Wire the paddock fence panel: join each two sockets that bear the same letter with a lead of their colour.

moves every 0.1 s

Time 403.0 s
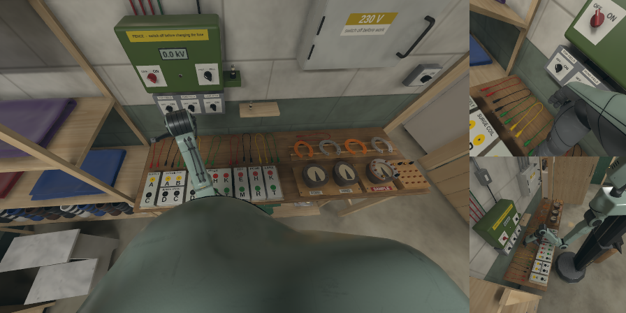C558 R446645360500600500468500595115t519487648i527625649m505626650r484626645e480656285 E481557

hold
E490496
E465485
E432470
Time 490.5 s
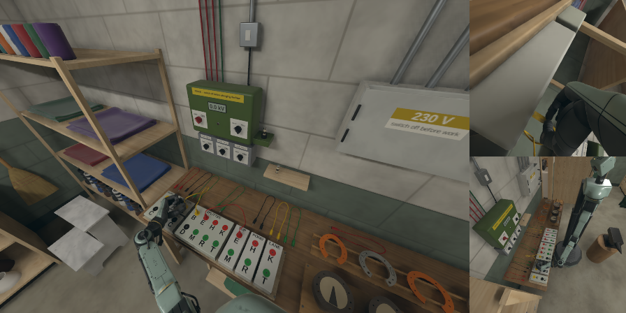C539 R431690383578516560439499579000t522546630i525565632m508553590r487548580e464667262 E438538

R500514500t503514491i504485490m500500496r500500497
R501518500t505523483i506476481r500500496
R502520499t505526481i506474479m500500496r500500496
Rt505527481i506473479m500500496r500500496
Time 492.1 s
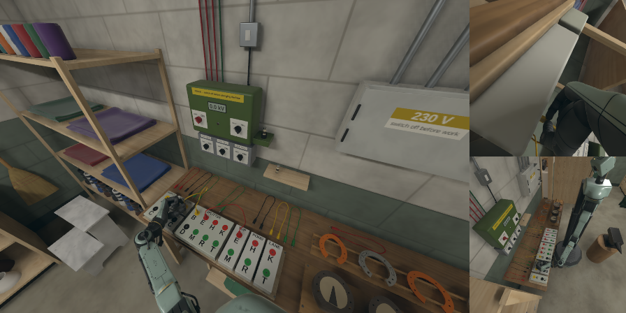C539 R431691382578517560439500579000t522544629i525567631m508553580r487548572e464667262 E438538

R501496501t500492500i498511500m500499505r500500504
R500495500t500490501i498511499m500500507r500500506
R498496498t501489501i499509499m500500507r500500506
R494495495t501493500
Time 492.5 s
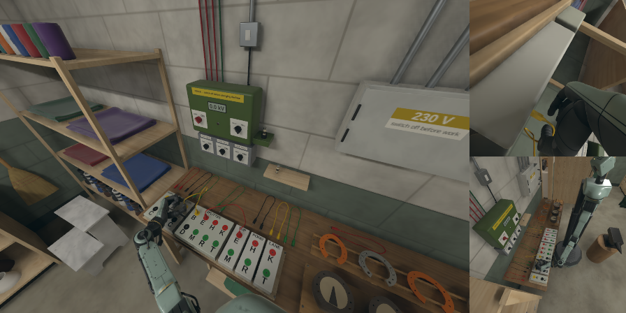C539 R431690382578517560439500579013t522534630i523579631m508553587r487548577e464667261 E438538

R491491493t501497499i500502499r500500502
R489483492t500500499m500500501
R487473491499500501500
R490468496497501505500
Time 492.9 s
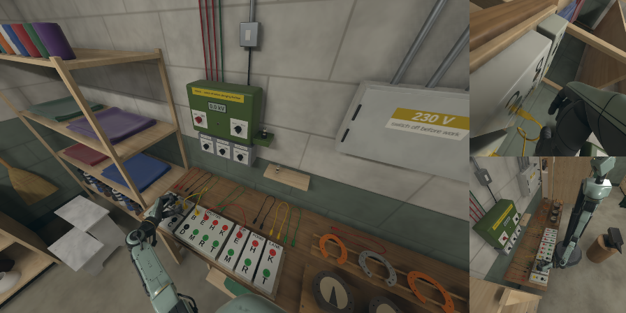C539 R426682378578518560439500579017t522531629i523581630m508553589r487548579e463667260 E438538

R494469506494502510500
R499474518490504516500
R503483528487505523500
R507490533484506528500
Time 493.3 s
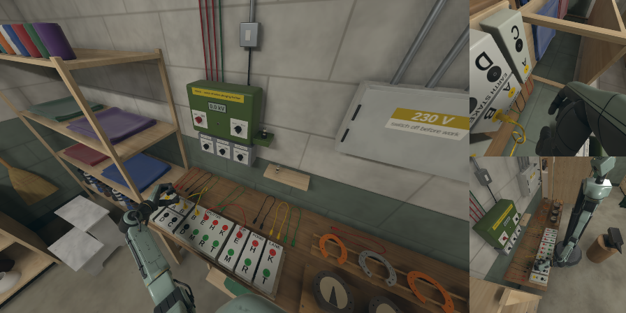C539 R425672385573544552443497582017t522531629i523581630m508553589r487548579e458663269 E438538

R509493535483506530500
R509494536483506531500
R510496536483506531500
R511497536483506531500
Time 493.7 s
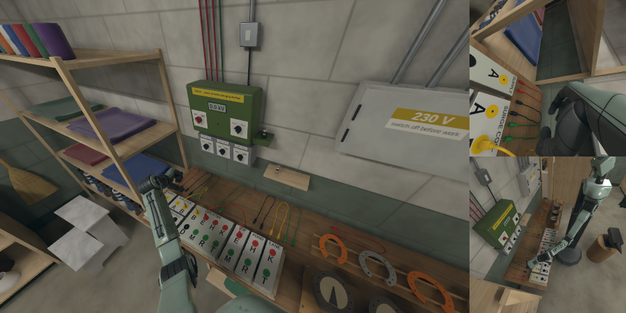C539 R428671400547584529454496588017t522531629i523581630m508553589r487548579e459652289 E438538

R511498535484505530500
R511498534485505528500
R509499527487504523500
R506500518492503516500
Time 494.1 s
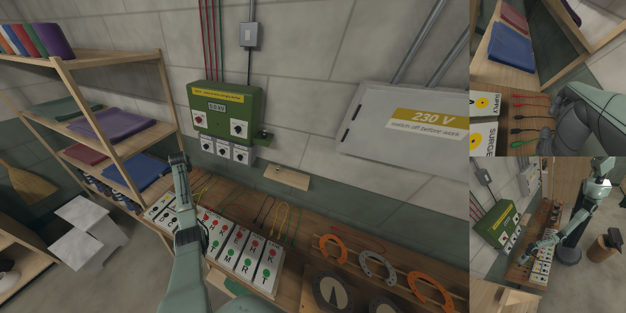C539 R431671413510599504461500592017t522531629i523581630m508553589r487548579e466639307 E438538

R503501509496502509500
R500501503
hold
hold
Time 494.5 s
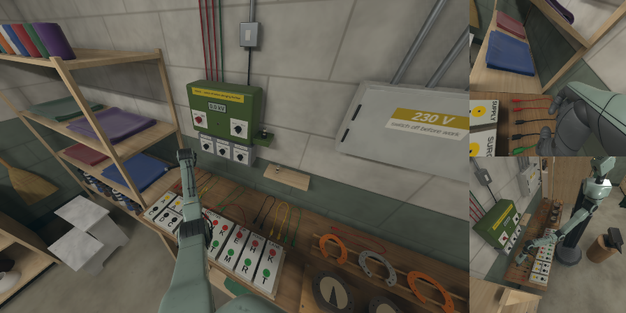C539 R431671416502600500463501593017t522531629i523581630m508553589r487548579e469636310 E438538

hold
hold
B501500500
B508500500
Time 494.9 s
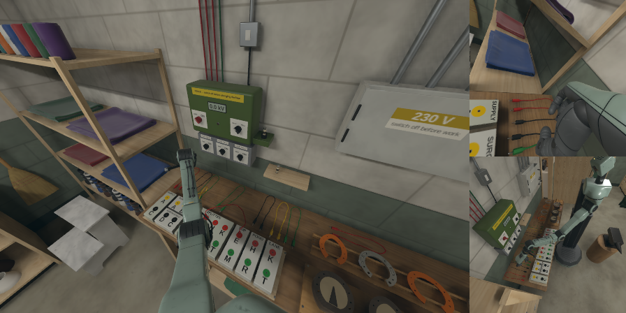C539 R431671416502600501463500593017t522531629i523581630m508553589r487548579e469636309 E438538

B520500500
R498501501500500500500 B534500500
B543500500
B548500500
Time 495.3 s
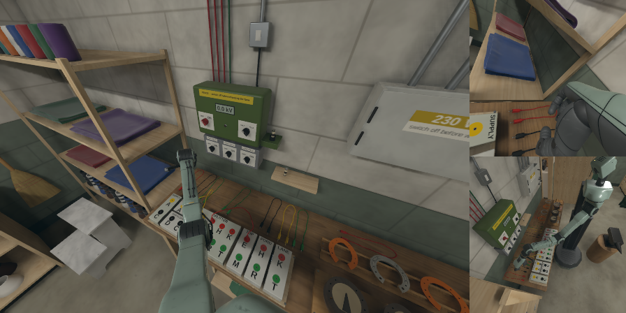C539 R431671416502600501463500593017t522531629i523581630m508553589r487548579e469636309 E438538

B547500500
B541500500
B531500500
B517500500
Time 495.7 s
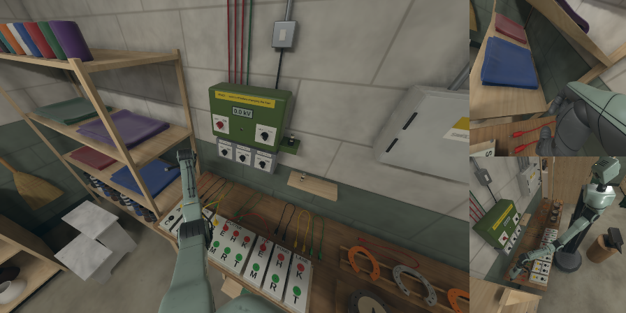C539 R432671416502600501463500593017t522531629i523581630m508553589r487548579e470636309 E438538

hold
hold
R503503499 B500500500
R500512500
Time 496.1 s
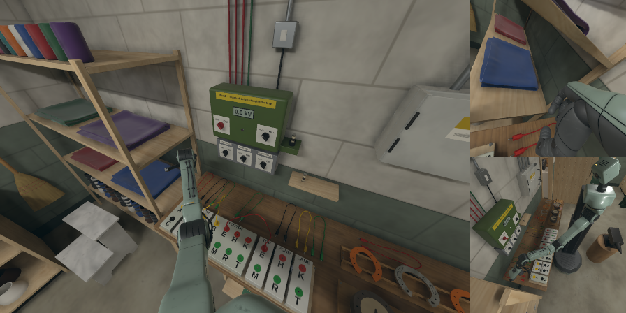C539 R431671416502600501463500593017t522531629i523581630m508553589r487548579e468636310 E438538

R498525502
R500532503
R504538502
R504541501
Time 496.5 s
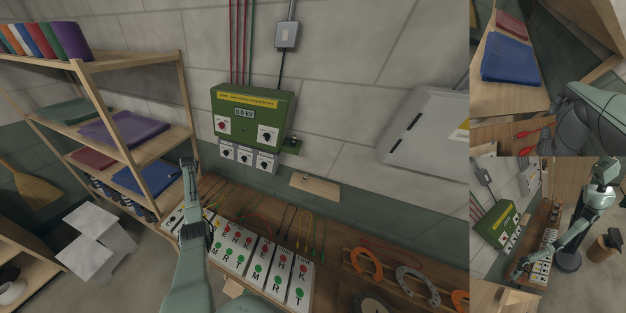C539 R432685417502600500463501593017t522531629i523581630m508553589r487548579e470638308 E438538

R502541501501500501500
R501536502
R501526501
R501514500
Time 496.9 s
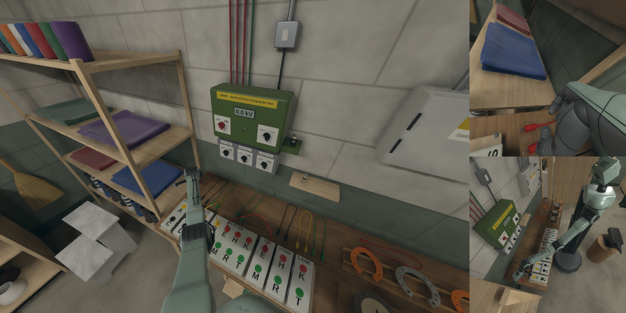C539 R433701417502600501463500593017t522531629i523581630m508553589r487548579e471639308 E438538

R501506499
hold
hold
hold
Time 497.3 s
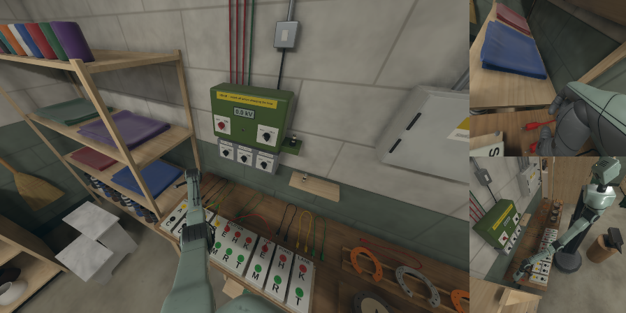C539 R433702417501600501463499593017t522531629i523581630m508553589r487548579e471639308 E438538

R498505498
R496511496
R494516494499499500500
R493517494500498500500
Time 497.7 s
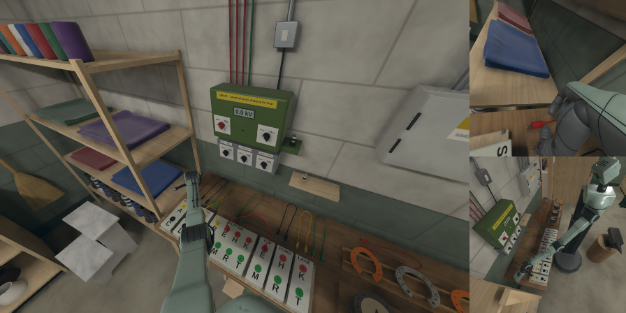C539 R431707416501600500462500593017t522531629i523581630m508553589r487548579e470639307 E438538

R496516496
R499513498
R500508500500500500500
R500505500
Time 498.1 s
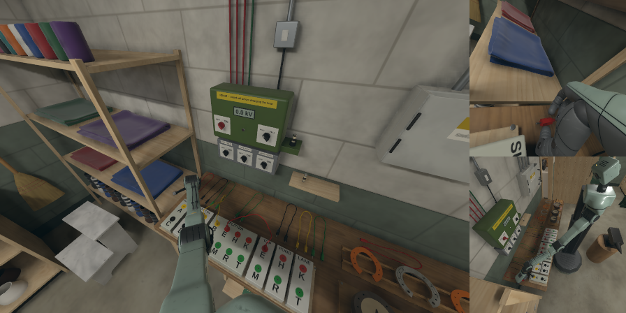C539 R430713415502600500461500592017t522531629i523581630m508553589r487548579e469639307 E438538

R500502501
hold
hold
hold
Rt500503500i500497500
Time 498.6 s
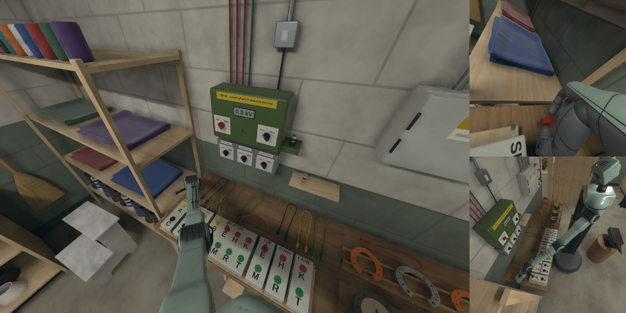C539 R430713415501600501461500592017t522531629i523581630m508553589r487548579e469638308 E438538

Rt500505500i501495500
hold
Ri501495500
Ri500495500
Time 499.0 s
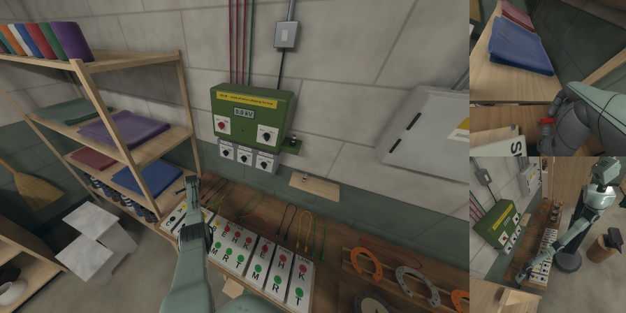C539 R430713415501600501461500592009t522536629i524575630m508553589r487548579e469639308 E438538

Rt500501500
Rt500502500i500495500
Rt500503500i501495500
Rt500499500i500499500
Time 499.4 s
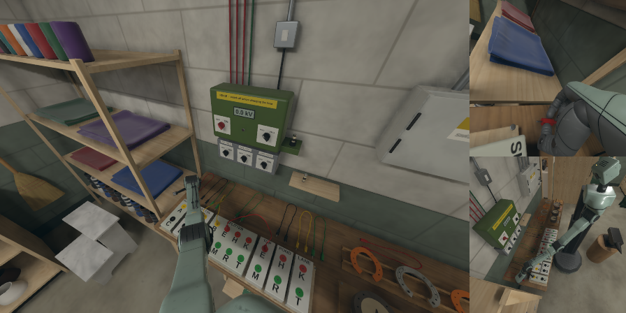C539 R430713415501600501461500592005t522538629i524570631m508553589r487548579e469639308 E438538

Rt501509495i502492495m500500499r500500499
Rt502519489i503483489m500500496r500500496
Rt504526485i505478485
Rt503523488m500500496r500500496
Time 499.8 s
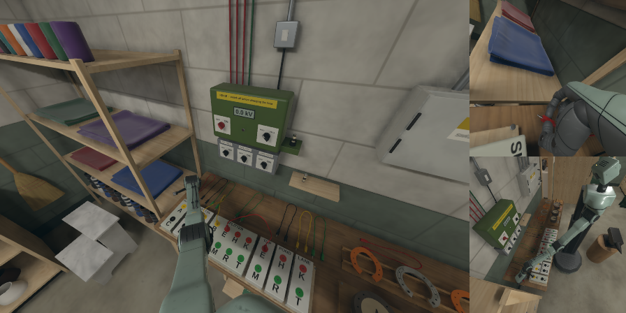C539 R430713415502600501461500592000t523542627i526568629m508553585r487548576e469639307 E438538

R500498500t503525487i502477485m500500496r500500497
R501494500i505476484m500500496r500500497
R502488500m500500496r500501497
R505480501500499500500t504524485i505476482m500500496r500501497
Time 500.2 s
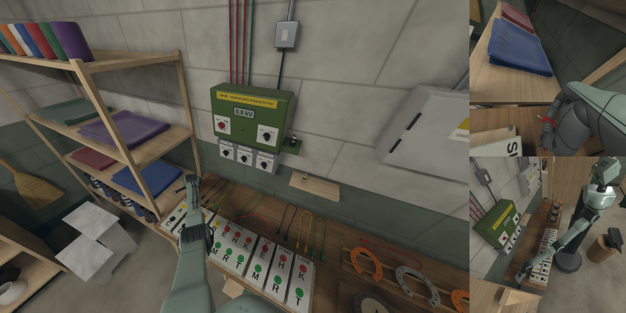C539 R431709415502600501461500592000t522543628i524568631m508553580r487549572e470640307 E438538

R508471501500498499500
R511466502501493498500m500500497r500501497
R513463502502486497500
R514461502503480495500m500501498r500501498
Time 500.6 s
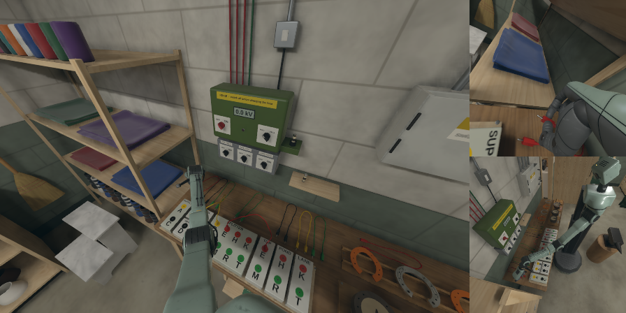C539 R436694416505600504447499585000t522543628i525568631m508553577r487550568e473641306 E438538

R515460501504477493500
R510458497506479492500r500502499
R503455492509485490500
R498452488510490489500
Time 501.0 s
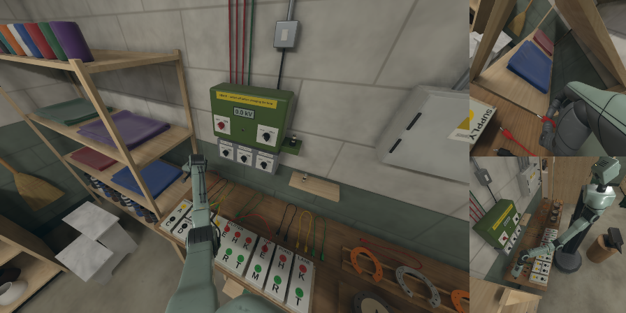C539 R440674414516597519426499567000t522543628i525568631m508554576r487552567e475641306 E438538

R494450485511493489500
R492448483513495488500
R491447479514497487500
R490445475516498486500
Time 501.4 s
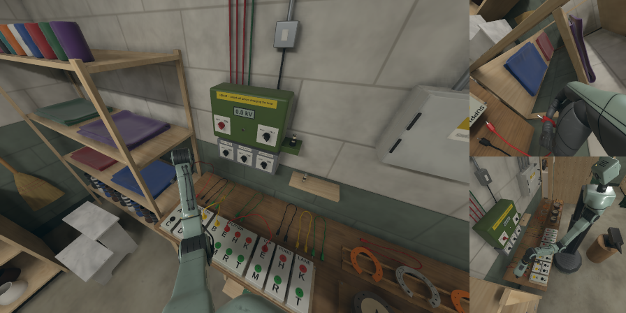C539 R438650407531586540421499562000t522543628i525568631m508554576r487552567e470645301 E438538

R488448468518498484500
R487451463520499483500
R487453462520500483500
R488456464519501484500
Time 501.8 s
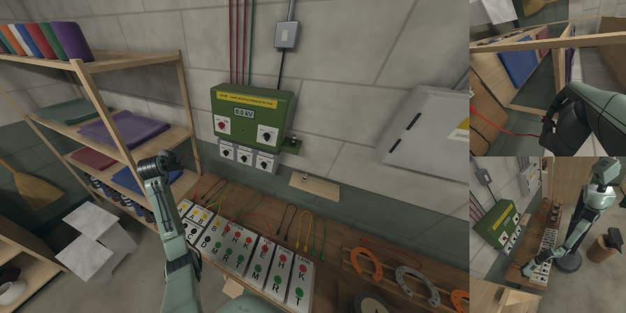C539 R434628392548561564420499560000t522543628i525568631m508554576r487552567e461652290 E438538

R491461472515501488500
R494466482510501492500
R497467491506501494500
R498465497505500495500
